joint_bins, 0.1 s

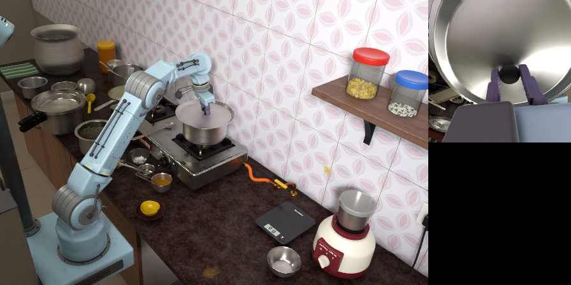R joints -8 39 16 63 -41 84 13, 676 161 286, 17 -4 -99, -23 -97 0, 31. Torso joints 519. Base. Camera -242 -935 1061, 56 62 -55, 77 -64 6

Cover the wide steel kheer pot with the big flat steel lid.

124 135 127 116 125 133 124 0 128 128 128 128
